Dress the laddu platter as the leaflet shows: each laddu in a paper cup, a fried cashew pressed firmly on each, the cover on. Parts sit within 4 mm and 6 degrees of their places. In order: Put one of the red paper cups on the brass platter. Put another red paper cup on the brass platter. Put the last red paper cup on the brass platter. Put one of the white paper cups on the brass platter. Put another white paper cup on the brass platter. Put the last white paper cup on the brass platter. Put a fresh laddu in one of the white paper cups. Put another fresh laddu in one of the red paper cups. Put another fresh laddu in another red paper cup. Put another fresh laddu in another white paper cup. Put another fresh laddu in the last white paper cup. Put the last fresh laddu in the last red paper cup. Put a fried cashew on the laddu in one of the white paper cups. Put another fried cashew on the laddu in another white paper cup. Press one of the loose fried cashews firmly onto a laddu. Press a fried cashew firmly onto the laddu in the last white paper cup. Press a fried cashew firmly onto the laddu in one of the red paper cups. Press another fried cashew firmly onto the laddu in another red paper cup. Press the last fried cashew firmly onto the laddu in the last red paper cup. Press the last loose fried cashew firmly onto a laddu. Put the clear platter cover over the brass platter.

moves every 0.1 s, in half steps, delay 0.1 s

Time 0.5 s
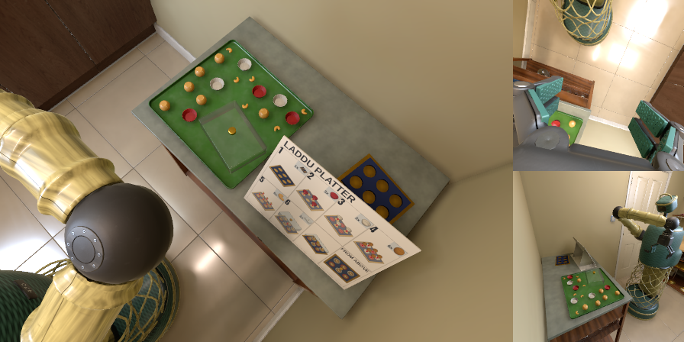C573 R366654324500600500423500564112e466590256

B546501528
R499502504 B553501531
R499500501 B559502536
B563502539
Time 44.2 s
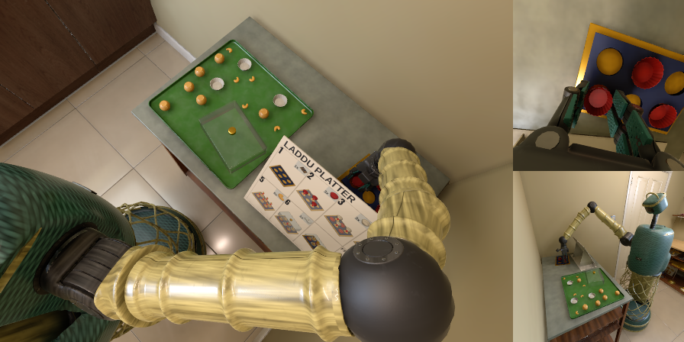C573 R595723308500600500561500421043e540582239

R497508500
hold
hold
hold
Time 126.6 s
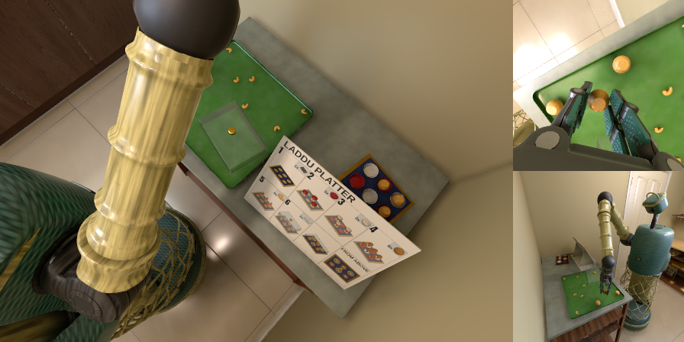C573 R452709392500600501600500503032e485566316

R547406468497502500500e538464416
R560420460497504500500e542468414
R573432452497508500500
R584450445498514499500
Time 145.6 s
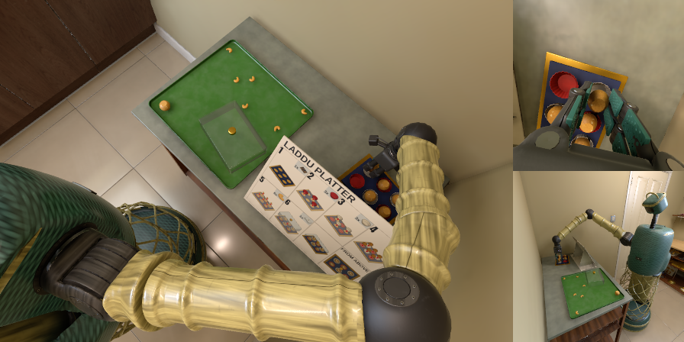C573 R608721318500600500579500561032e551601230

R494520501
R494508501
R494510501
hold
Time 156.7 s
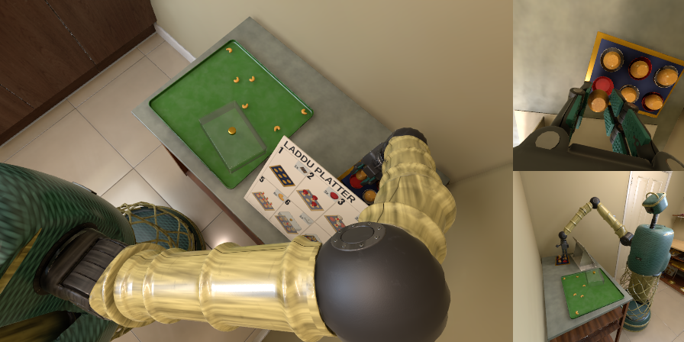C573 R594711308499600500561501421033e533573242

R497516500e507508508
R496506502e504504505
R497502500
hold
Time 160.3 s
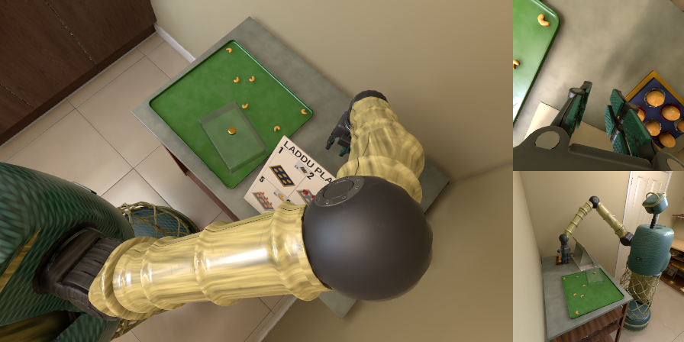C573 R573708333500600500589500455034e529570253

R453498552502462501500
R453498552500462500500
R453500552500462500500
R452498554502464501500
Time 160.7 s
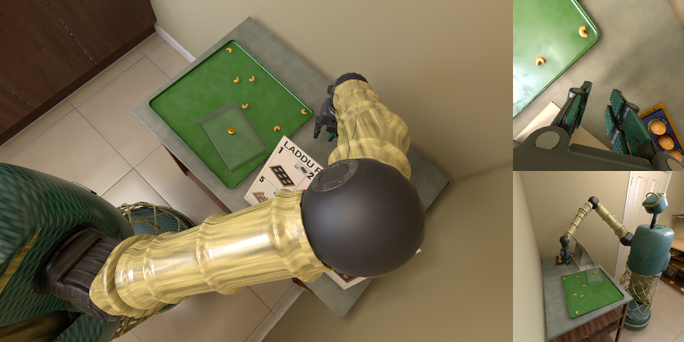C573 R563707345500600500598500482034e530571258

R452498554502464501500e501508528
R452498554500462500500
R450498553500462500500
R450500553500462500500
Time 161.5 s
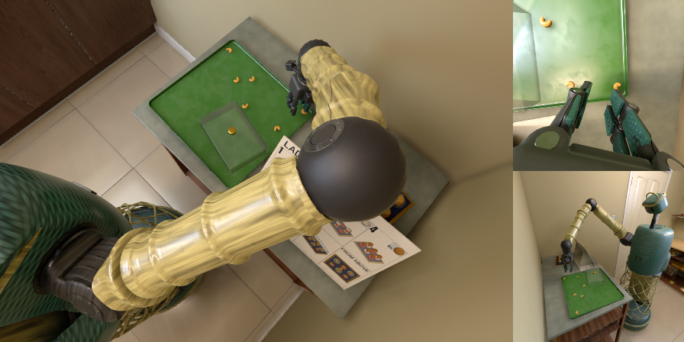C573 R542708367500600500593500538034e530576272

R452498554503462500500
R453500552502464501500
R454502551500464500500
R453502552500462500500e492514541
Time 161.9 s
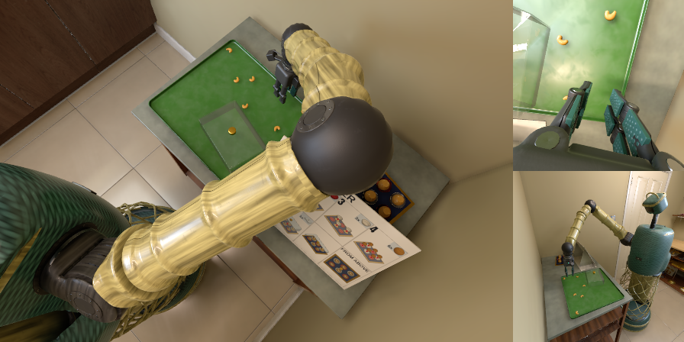C573 R531708380500600500576500565034e529580282

R450502553500462500500e490514543
R450504553500462500500e492518544
R451508556502464501500e491520546
R445516564502468501500
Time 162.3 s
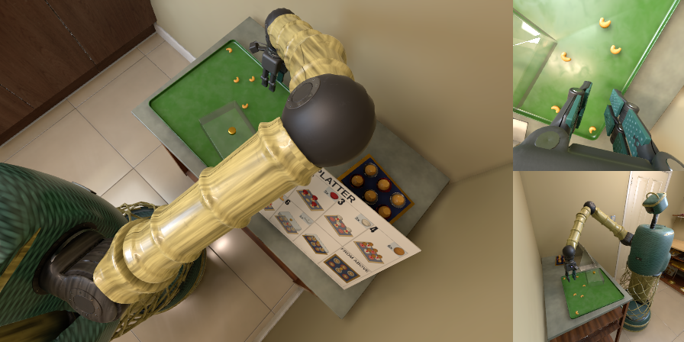C573 R522708390500600499557500582034e527582289

R438522569501474498500
R449534554501484498500
R465540536
R486536515
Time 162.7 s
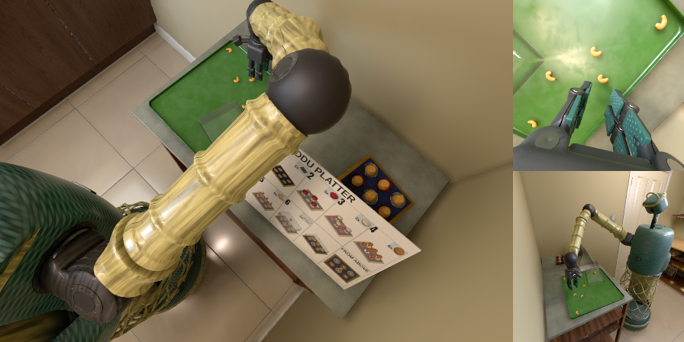C573 R511714403500600500543500590034e523588303

R496526505
R500516500
R498508499
hold
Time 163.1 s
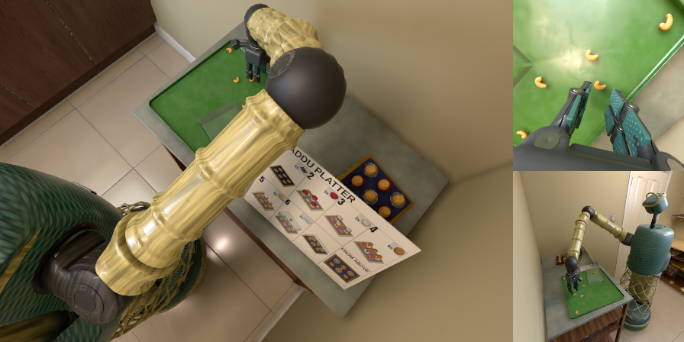C573 R510720404500600500544500590034e523591307

R500500500
hold
hold
R498508499
R498518499e496506509
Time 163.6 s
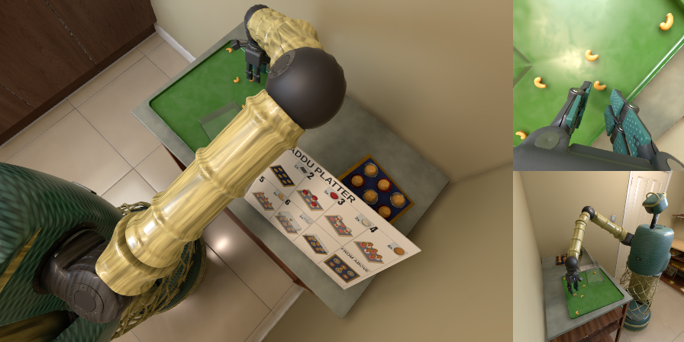C573 R510720404500600500544500590034e523592307

R497530500e496510515
R499534502500502500500e498516516
R500530500e500514513
R500520500
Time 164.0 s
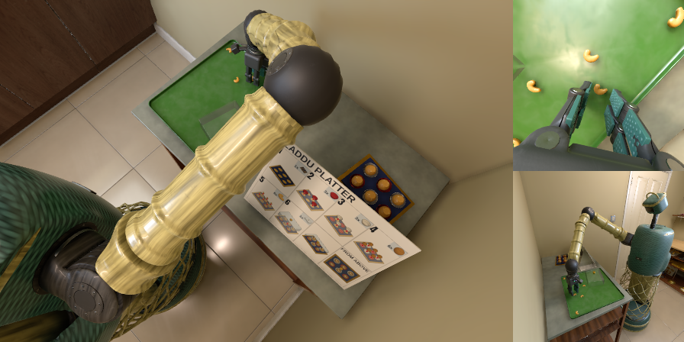C573 R509726404500600500544500590034e522594309

R498510499
R498506499
hold
hold
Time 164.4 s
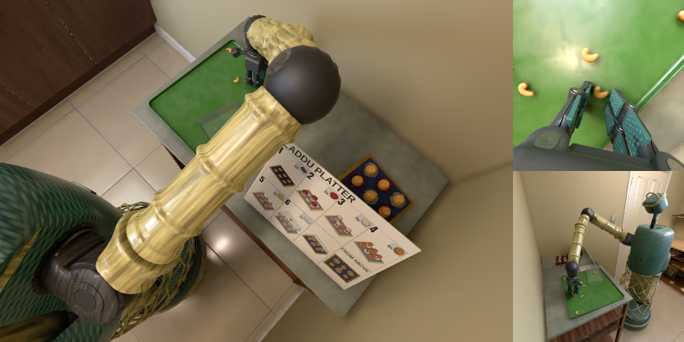C573 R510729404500600500544500590034e522595310

hold
R498500499500500500482
hold
hold
hold
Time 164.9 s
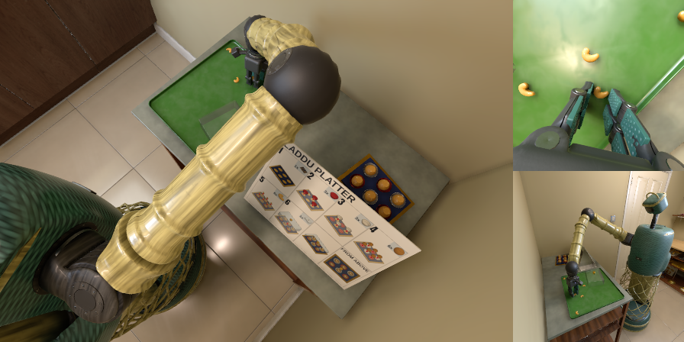C573 R509729404500600500544500590023e522595310

hold
R500500500500500500493
R500492500500500500504
R500480500
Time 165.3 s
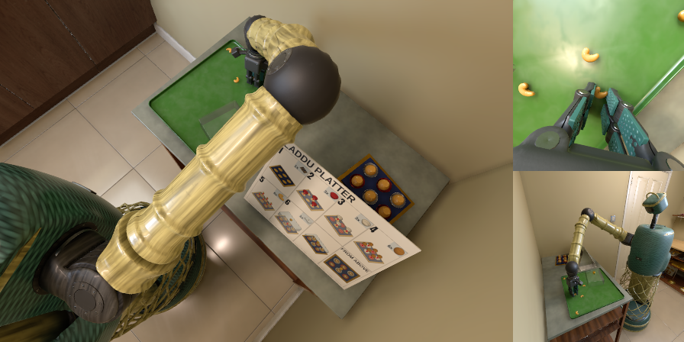C573 R510728404500600500544500590021e522595310

R504458495
R512432487
R530422470500502500500e510458443
R548430449499508502500e518460429
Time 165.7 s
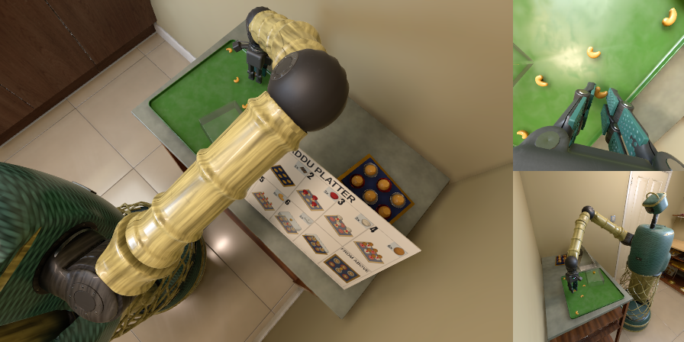C573 R512718402500600501544499590021e523591305

R561446438499518502500
R566462435497528500500
R561478438498534499500
R555488444498538499500e509478452
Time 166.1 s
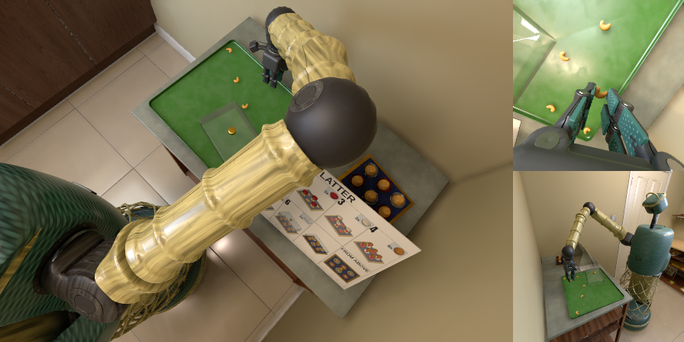C573 R525708389499600501558500582021e528584289

R552492447498540499500e505480456
R551496448500538500500e506484459
R554498448500538500500e507486460
R554498448499538502500e506488462
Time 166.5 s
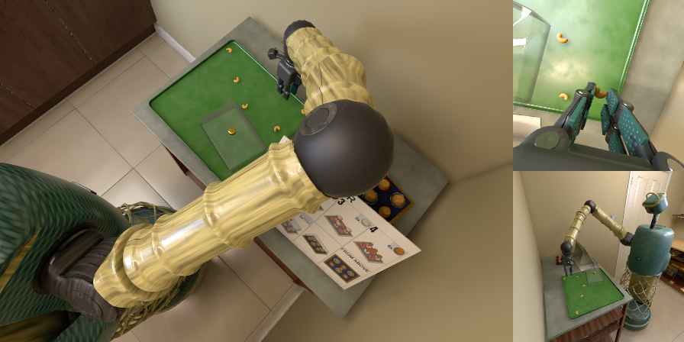C573 R538706376500600501581500559021e531579277

R551498448497538500500
R550500447498538499500
R551498448500538500500
R552500447500538500500
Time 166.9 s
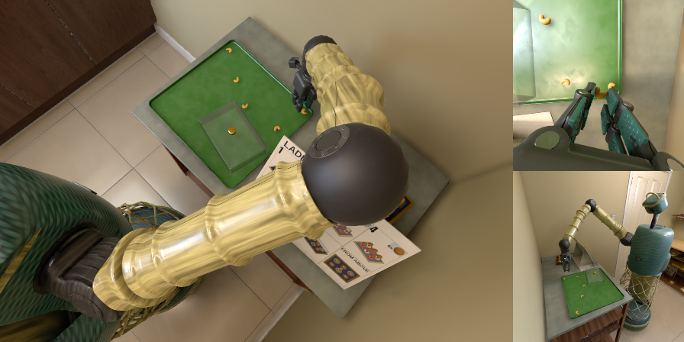C573 R548706366500600500593500537021e532578271

R551500448498536499500e500488470
R551500448498536499500e498488473
R551498448498538499500e499490472
R550500447500538500500e500492473
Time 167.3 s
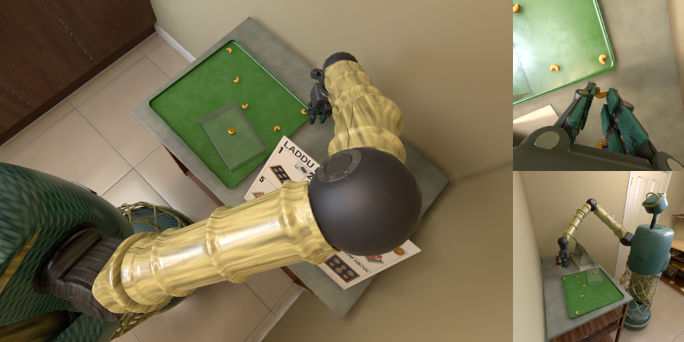C573 R559706355500600500600500510021e533576263

R551500448500538500500
R551500448498538499500
R552500447498538499500
R552498447500538500500
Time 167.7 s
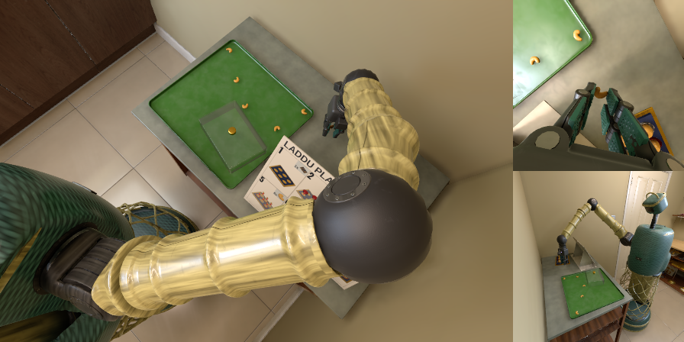C573 R571706344500600500598500481021e533575256

R552498447500538500500e500496480
R551498448498536499500e496494485
R550500450498536499500e498496486
R550500450500538500500e501498486
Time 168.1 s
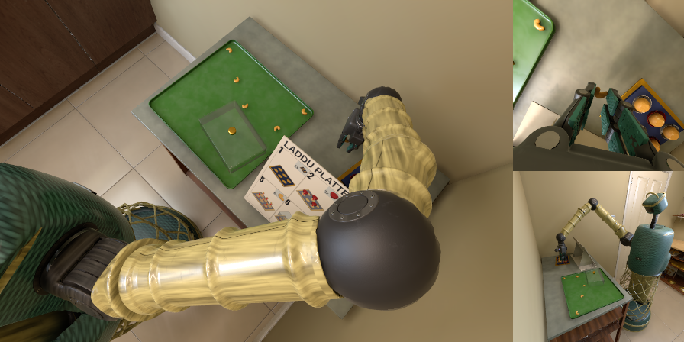C573 R582706332500600500589500455021e534574251

R552498447500538500500
R552498447500538500500
R551500448498538499500
R551500448498538499500
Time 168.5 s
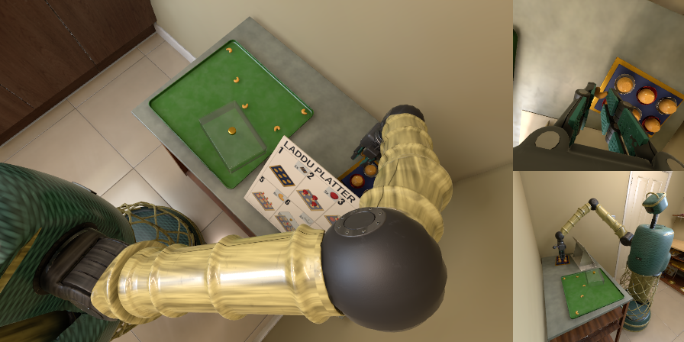C573 R594706321500600501572501431021e534574246

R550500450500536500500
R551500448500536500500e511514476
R552502447500538500500e514518471
R554504445498538499500e514516478
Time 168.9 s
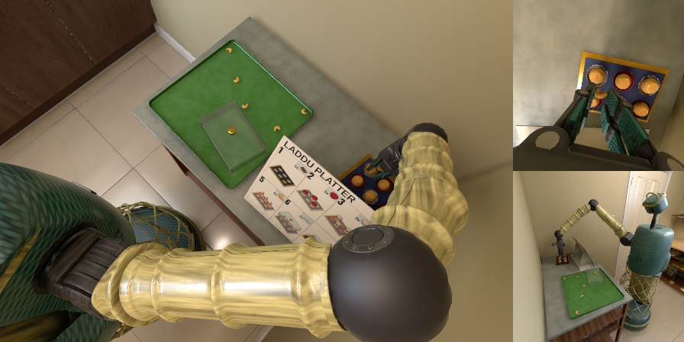C573 R605706310500600501550501414021e536576242

R557506440498534499500e513516482
R566512432498528499500e517524480
R564520435500520500500e523532480
R550528450
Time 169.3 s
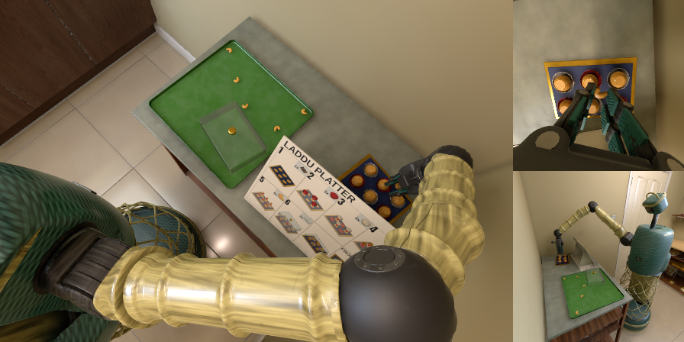C573 R619709296500600500529500404021e540581236

R529530472
R508526489
R497514500
R492504504
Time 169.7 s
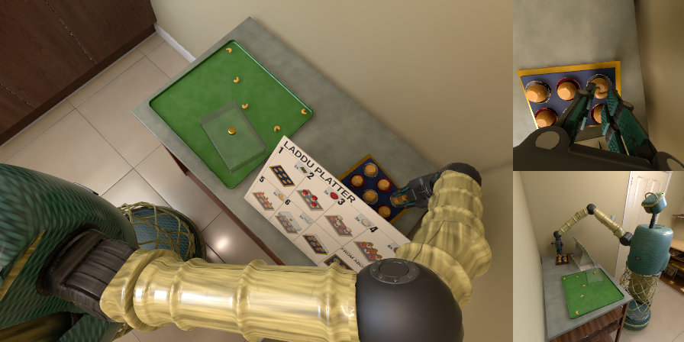C573 R625716291499600501527501404021e543586234

hold
R489494504
hold
hold
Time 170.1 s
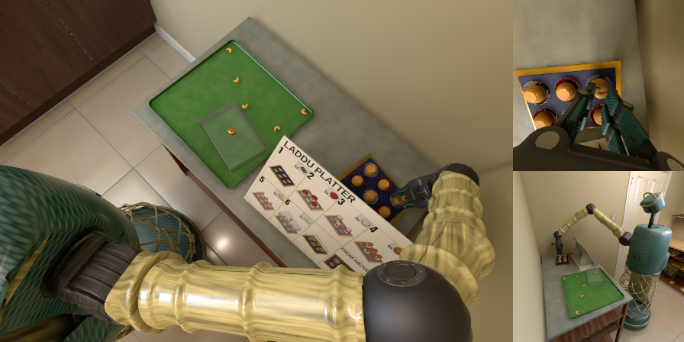C573 R625716291500600501527501404021e542585235

hold
hold
hold
hold
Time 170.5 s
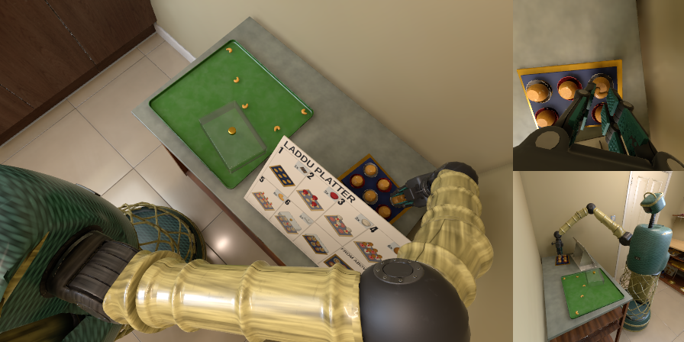C573 R624715291500600500527500404021e542584235

hold
R504508498
hold
hold
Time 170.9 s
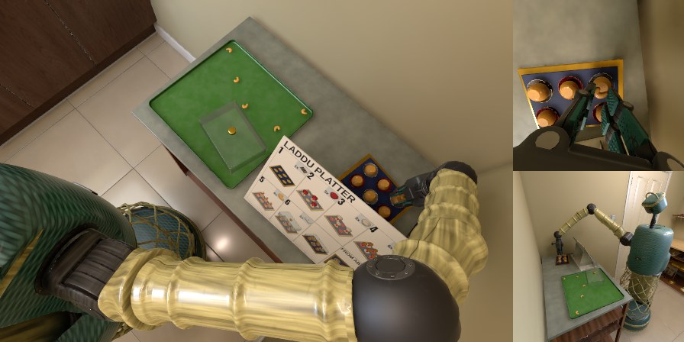C573 R624715291500600500527500404021e543586235

hold
R507512498
R507514498500502500500
R503512500
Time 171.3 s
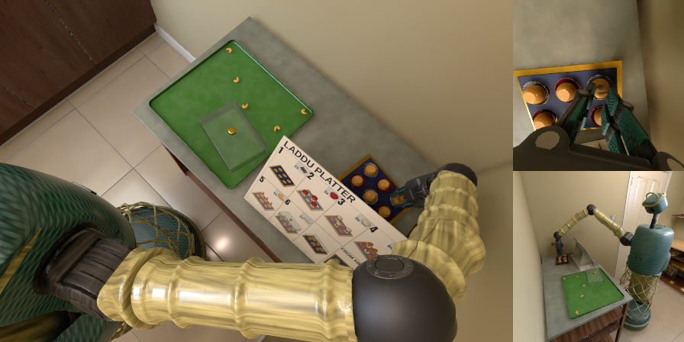C573 R625718291499600500526500404021e545589234

R499508502e507514490
R496506502e510518483
R494502501e509518482
Re508516489
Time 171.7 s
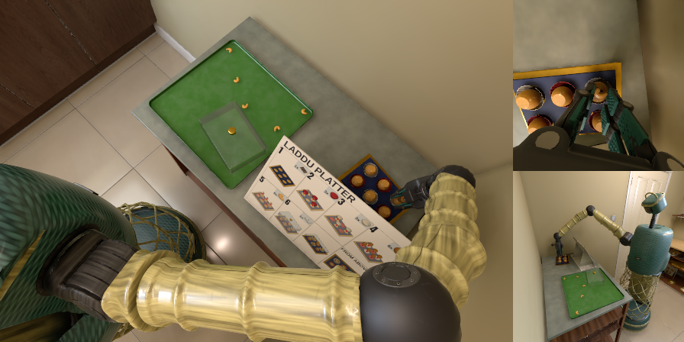C573 R626720291500600500526500403021e546591233

hold
hold
R496502502
hold
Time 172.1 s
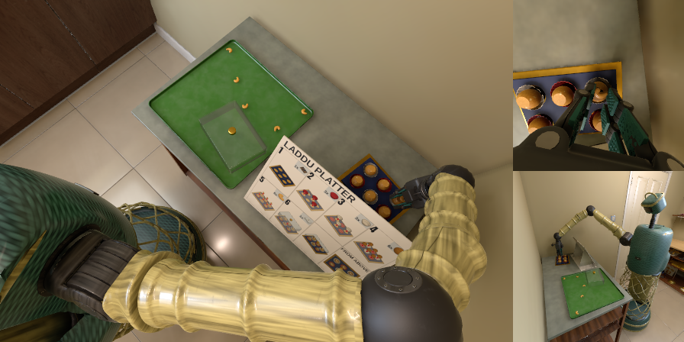C573 R625720291500600500526500403021e546591232

hold
R496500499
R494500501
R494500501
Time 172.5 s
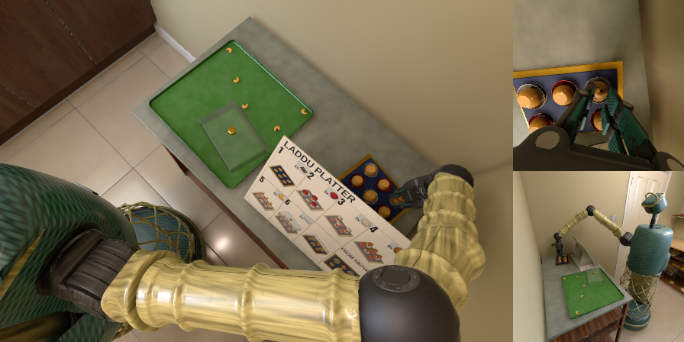C573 R625720291500600500526500403021e546591232

R494500501
R497502500
R497504500500500500512
hold
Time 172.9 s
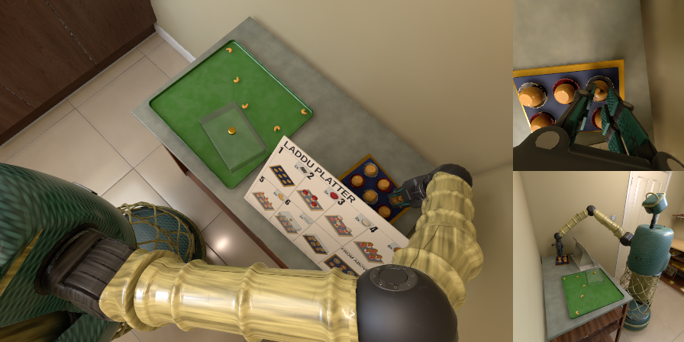C573 R624720291500600500526500403028e546591232

R500502500
hold
R500496500
R498486499
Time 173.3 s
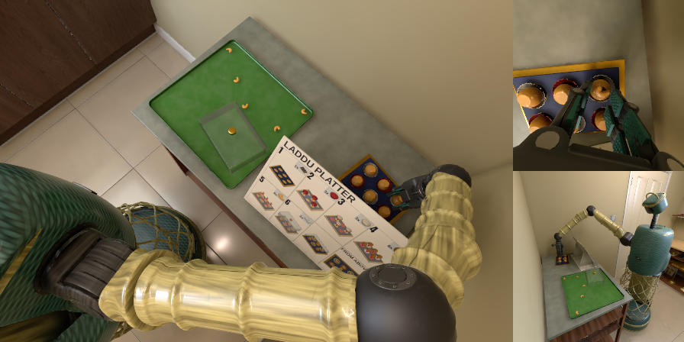C573 R624720291500600500526500403034e546592232

R498478499
R500480500
R502488501
R502496501
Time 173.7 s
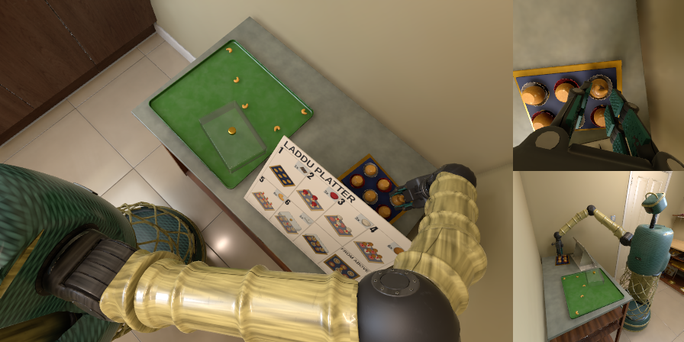C573 R625717291500600500526500403034e545590231

R499498502
R496498502500500500466
R496496502
hold
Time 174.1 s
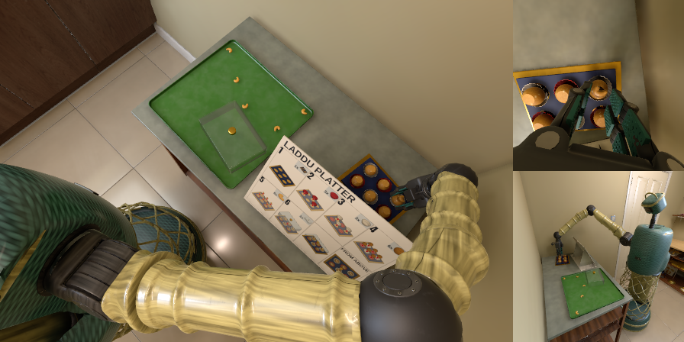C573 R625717291500600500526500403017e545589231

hold
R497500500
R497510500
R497520500
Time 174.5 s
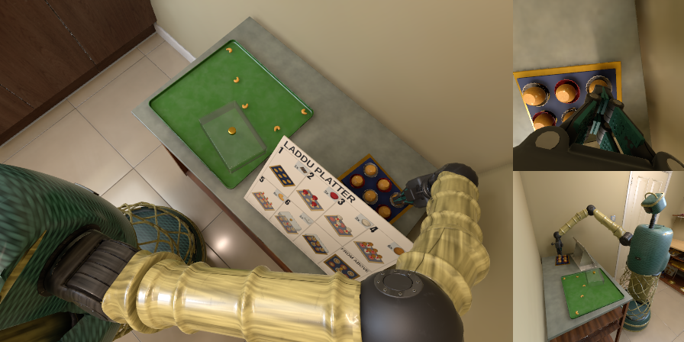C573 R625717291500600500526500403000e545589231

R497522500
R498520499
R500522500
R501524498
